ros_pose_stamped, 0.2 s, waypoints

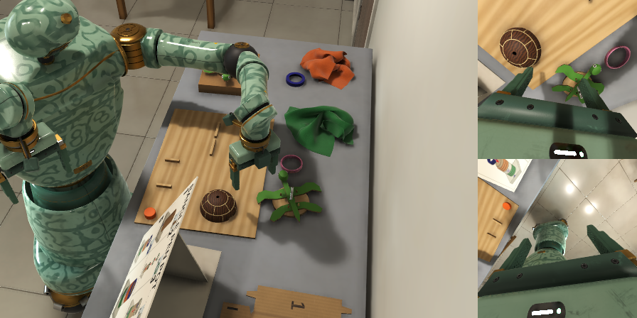R 431 -180 234, 0 0 -100, 0 -100 0, 110. L 634 236 92, 0 0 -100, 23 97 0, 91. Base. Camera 1206 -338 1047, -50 45 -74, 68 74 0
right_pose: {position: {x: 0.4307, y: -0.1796, z: 0.2343}, orientation: {x: 1.000, y: 0.000, z: -0.001, w: 0.000}}
right_gripper: {position: 0.1100}
left_pose: {position: {x: 0.6336, y: 0.2364, z: 0.0924}, orientation: {x: -0.116, y: -0.993, z: -0.002, w: 0.000}}
left_gripper: {position: 0.0908}
base: {forward: 0.0000, left: 0.0000, turn_left: 0.000}

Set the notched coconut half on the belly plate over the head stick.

right_pose: {position: {x: 0.4307, y: -0.1796, z: 0.2344}, orientation: {x: 1.000, y: 0.000, z: 0.000, w: 0.000}}
left_pose: {position: {x: 0.6127, y: 0.1910, z: 0.0867}, orientation: {x: -0.043, y: -0.999, z: -0.002, w: 0.001}}
left_gripper: {position: 0.1038}
base: {forward: -0.0001, left: 0.0002, turn_left: 0.000}
